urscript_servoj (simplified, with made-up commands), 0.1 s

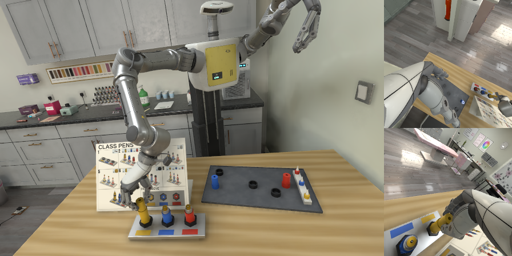R joints 74 79 -113 70 -108 56 -71, 553 -684 114, 0 0 -100, 5 -100 0, 19, tips 16 32 134, 26 68 135, 7 67 135, -11 47 60. L joints 111 2 -31 32 71 -101 80, 693 -204 586, -42 -54 -73, -79 -17 59, 104, tips 9 10 133, 25 -112 135, 6 -113 135, -11 -113 131. Torso joints 893. Base. Camera 1109 -708 593, -83 38 -40, 46 88 -12
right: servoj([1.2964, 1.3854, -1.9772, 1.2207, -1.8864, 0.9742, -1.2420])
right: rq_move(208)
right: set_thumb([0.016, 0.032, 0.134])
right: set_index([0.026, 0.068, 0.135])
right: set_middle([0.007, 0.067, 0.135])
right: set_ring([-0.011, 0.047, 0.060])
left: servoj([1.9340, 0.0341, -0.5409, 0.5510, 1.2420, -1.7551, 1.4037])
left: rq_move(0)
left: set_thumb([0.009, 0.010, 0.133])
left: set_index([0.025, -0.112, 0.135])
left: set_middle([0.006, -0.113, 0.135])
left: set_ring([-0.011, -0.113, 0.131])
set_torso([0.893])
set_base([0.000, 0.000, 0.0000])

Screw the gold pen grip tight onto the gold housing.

right: servoj([1.2896, 1.3590, -1.9690, 1.1765, -1.8426, 1.0280, -1.2027])
right: rq_move(244)
right: set_thumb([0.018, 0.057, 0.125])
right: set_index([0.023, 0.055, 0.130])
right: set_middle([0.006, 0.055, 0.130])
left: servoj([1.9395, 0.0313, -0.5426, 0.5368, 1.2437, -1.7515, 1.3964])
set_base([0.000, 0.000, -0.0003])
